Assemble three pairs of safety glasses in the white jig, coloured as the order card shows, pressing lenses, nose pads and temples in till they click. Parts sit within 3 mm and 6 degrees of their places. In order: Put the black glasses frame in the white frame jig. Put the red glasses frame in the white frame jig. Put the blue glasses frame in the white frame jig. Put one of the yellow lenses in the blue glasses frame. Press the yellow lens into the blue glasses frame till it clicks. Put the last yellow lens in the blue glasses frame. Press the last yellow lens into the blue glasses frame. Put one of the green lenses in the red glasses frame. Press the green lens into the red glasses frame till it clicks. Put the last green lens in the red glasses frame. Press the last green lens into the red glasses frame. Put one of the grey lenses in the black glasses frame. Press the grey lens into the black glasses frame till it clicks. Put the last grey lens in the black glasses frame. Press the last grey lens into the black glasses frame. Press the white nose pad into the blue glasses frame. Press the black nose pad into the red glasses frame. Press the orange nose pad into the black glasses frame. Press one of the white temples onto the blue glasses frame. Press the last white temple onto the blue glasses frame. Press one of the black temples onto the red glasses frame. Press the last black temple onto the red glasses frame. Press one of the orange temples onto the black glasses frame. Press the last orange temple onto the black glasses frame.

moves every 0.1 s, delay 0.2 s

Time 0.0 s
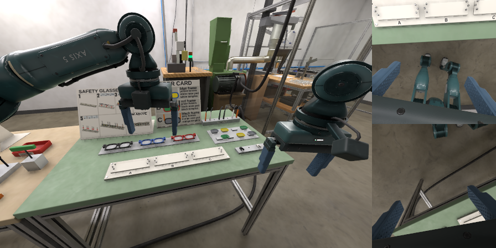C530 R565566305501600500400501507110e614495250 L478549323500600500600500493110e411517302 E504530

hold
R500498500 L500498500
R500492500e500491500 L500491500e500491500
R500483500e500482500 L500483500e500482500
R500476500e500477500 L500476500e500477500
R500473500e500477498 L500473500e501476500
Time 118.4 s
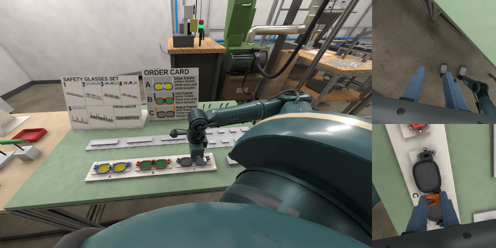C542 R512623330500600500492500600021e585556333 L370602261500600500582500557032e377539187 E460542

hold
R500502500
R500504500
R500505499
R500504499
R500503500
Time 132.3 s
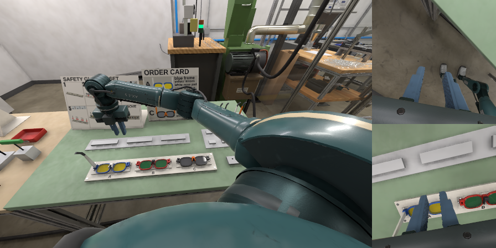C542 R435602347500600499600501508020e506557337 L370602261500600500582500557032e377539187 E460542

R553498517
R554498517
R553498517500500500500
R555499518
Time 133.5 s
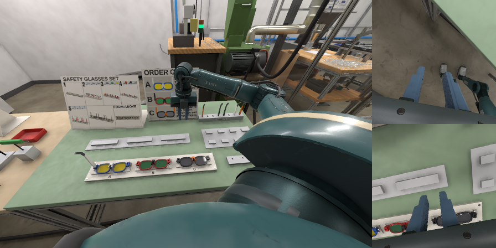C542 R503598369500600499600500509020e569555342 L370602261500600500582500557032e377539187 E460542

R554498518
R552498518
R553498518
R552498518
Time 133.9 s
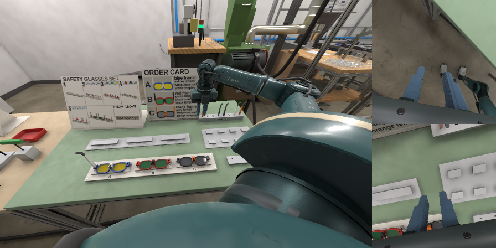C542 R526598376500600500600500509020e585549335 L370602261500600500582500557032e377539187 E460542

R553497518
R554498518501499500500
R553498518
R553498520
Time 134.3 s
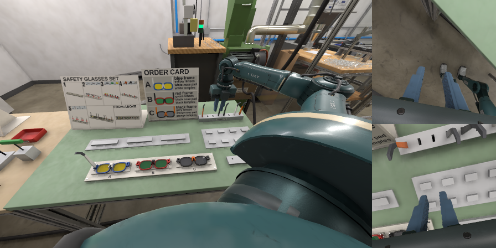C542 R548596383500600499600500509020e595543327 L370602261500600500582500557032e377539187 E460542

R551498523
R548499528
R542499535
R534499541501500499500
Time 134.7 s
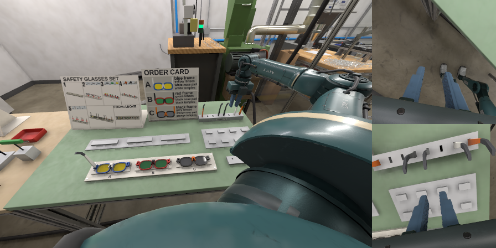C542 R570595392499600500600501510020e600540323 L370602261500600500582500557032e377539187 E460542

R520500539
R508501531
R500501517
hold
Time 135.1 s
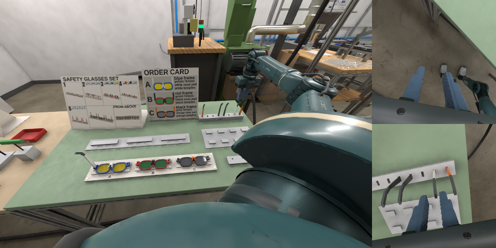C542 R583595406499600499600501510020e590546331 L370602261500600500582500557032e377539187 E460542

hold
R499500501
hold
hold
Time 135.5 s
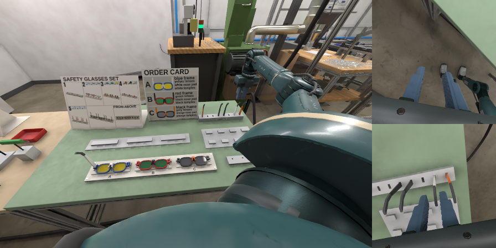C542 R583595409500600500600500510020e585547335 L370602261500600500582500557032e377539187 E460542

R500512500500501500500
R500525499
R500535499500501500500
R500538499500501501500
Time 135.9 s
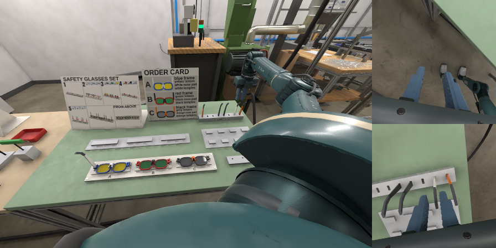C542 R583599409500600500600500509020e585548335 L370602261500600500582500557032e377539187 E460542

R500532500
R500521500500501500500e498503501
R500511500
hold
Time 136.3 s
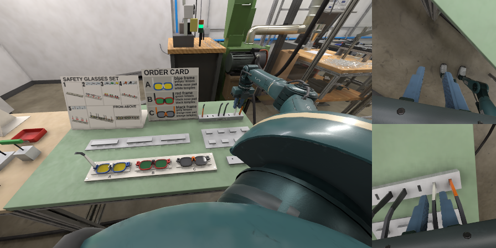C542 R583611409500600500600500508020e585552334 L370602261500600500582500557032e377539187 E460542

hold
R500500500500500500480
hold
hold
